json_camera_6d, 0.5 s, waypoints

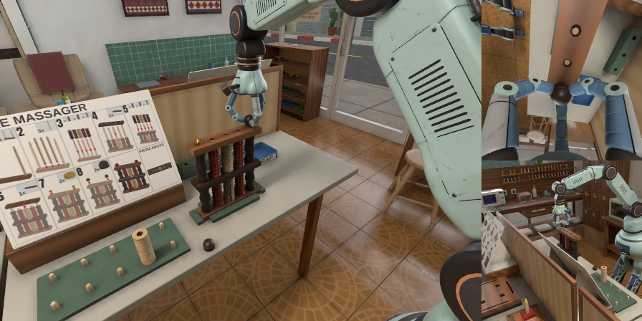R 25 -110 709, 2 85 53, -33 -49 81, 26, tips 0 -22 132, 17 11 132, -18 10 132. Base. Camera 1360, -2 -85 -53
{"arm": {"position": [0.025, -0.110, 0.709], "rotation": [-0.945, 0.188, -0.267, -0.326, -0.491, 0.808], "gripper": 0.026, "thumb": [0.000, -0.022, 0.132], "index": [0.017, 0.011, 0.132], "middle": [-0.018, 0.010, 0.132]}, "base": [0.000, 0.000, 0.000]}

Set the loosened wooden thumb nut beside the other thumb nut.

{"arm": {"position": [0.024, -0.110, 0.707], "rotation": [-0.088, 0.524, -0.847, -0.996, -0.026, 0.087], "gripper": 0.011, "thumb": [0.000, -0.015, 0.128], "index": [0.009, 0.005, 0.126], "middle": [-0.009, 0.005, 0.126]}, "base": [0.000, 0.000, 0.000]}
